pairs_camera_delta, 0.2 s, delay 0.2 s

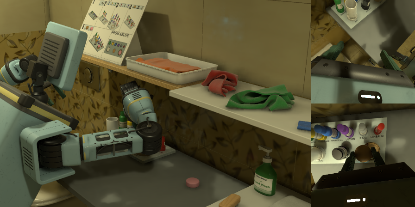R -62 119 1942, 22 83 52, 75 20 -63, 48. L -457 -19 2050, 59 80 8, -27 30 -91, 110. Base. Camera 832, 0 -95 -31

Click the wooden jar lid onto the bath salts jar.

R: position x=-53 y=-15 z=+54 rotation rx=+0.6 ry=-3.5 rz=-1.1 grip=-10 | L: position x=+0 y=+0 z=+0 | base forward=+0 left=+0 turn_left=+0.0
